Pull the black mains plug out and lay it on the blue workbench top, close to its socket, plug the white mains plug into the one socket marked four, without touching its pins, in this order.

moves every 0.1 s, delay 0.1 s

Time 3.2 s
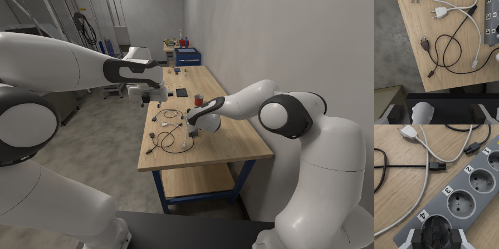C539 R509656435454582534560500580032e577556334 L450601412500600500600500494080e418534297

hold
R500501500500500500468
R500500500
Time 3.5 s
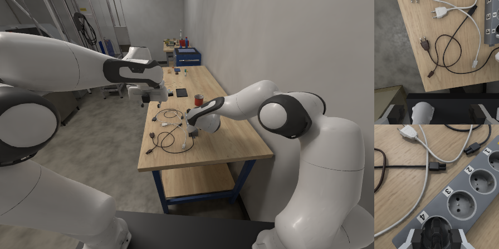C539 R509656436454582534560500580032e576557334 L450601412500600500600500494080e418534297

hold
hold
hold
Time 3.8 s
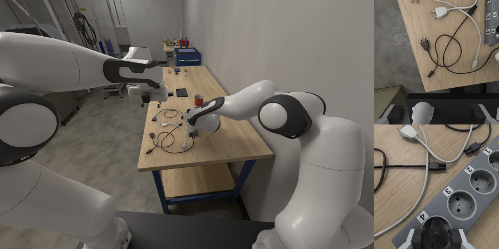C539 R509656436454582534560500580028e577557334 L450601412500600500600500494080e418534297

hold
hold
